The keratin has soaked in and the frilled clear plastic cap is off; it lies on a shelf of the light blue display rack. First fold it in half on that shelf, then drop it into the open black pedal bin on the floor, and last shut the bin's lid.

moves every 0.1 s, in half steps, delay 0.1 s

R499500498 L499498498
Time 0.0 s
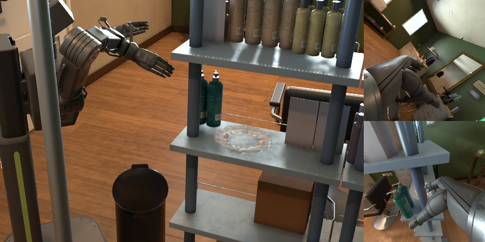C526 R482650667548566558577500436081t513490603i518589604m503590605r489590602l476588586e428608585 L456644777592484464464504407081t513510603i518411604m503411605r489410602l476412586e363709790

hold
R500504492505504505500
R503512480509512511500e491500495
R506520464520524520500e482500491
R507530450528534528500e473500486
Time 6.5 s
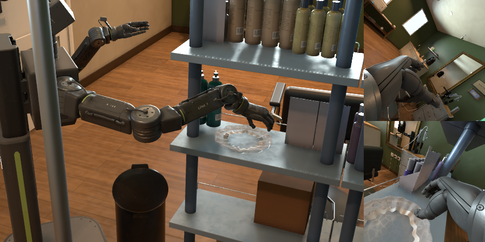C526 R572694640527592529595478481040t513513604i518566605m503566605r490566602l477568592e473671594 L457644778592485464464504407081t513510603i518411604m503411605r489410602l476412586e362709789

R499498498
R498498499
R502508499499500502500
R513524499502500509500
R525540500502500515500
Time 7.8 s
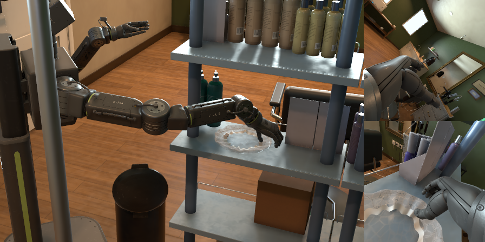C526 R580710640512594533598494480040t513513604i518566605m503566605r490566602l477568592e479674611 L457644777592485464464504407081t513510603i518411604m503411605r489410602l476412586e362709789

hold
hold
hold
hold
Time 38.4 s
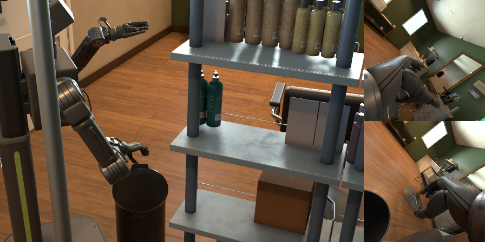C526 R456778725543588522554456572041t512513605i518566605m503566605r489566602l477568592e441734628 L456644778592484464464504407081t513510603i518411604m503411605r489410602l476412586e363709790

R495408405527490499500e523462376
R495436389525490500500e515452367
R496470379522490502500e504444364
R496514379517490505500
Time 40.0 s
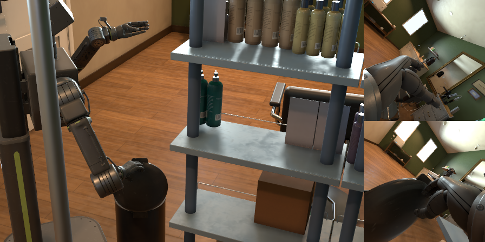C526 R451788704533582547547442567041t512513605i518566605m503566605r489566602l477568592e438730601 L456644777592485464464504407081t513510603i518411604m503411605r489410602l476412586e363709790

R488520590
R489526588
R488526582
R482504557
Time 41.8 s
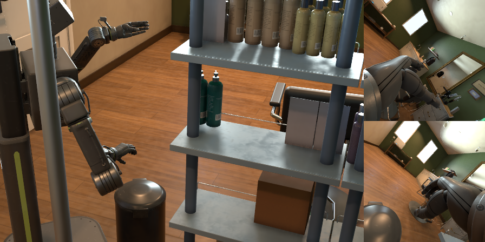C526 R443774717533582547547442567041t512513605i518566605m503566605r489566602l477568592e437734609 L456644778592484464464504407081t513510603i518411604m503411605r489410602l476412586e363709790

hold
hold
R501500498
hold
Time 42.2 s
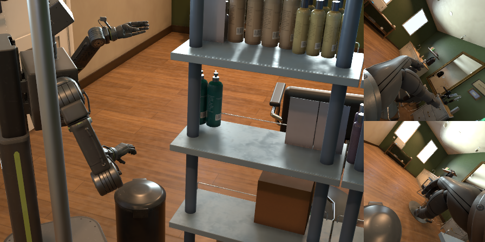C526 R442774717533582547547442567041t512513605i518566605m503566605r489566602l477568592e437734609 L456644778592484464464504407081t513510603i518411604m503411605r489410602l476412586e363709790

hold
hold
hold
hold
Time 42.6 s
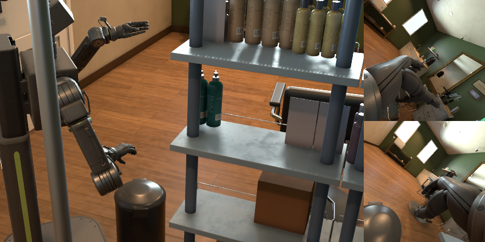C526 R442774717533582547547442567041t512513605i518566605m503566605r489566602l477568592e437734609 L456644778592484464464504407081t513510603i518411604m503411605r489410602l476412586e363709790

done
